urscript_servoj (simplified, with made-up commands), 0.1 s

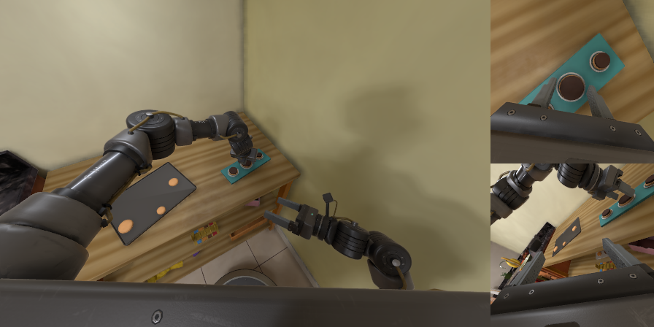R joints -13 18 3 139 -62 -12 -104, 353 -90 156, 48 86 -17, 66 -48 -57, 110. L joints 81 2 -102 67 -59 -22 -42, 646 7 46, 39 -10 -91, -24 -97 0, 59. Torso joints 817. Base. Camera 127 1 648, 64 1 -77, 2 -100 0
right: servoj([-0.2243, 0.3204, 0.0534, 2.4235, -1.0758, -0.2045, -1.8079])
right: rq_move(0)
left: servoj([1.4051, 0.0353, -1.7810, 1.1733, -1.0308, -0.3912, -0.7323])
left: rq_move(119)
set_torso([0.817])
set_base([0.000, 0.000, 0.0000])

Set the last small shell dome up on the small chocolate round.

right: servoj([-0.2238, 0.3189, 0.0516, 2.4252, -1.0764, -0.2081, -1.8076])
left: servoj([1.4392, 0.1126, -1.7432, 1.3458, -1.1242, -0.4486, -0.5933])
set_base([0.000, 0.000, 0.0001])
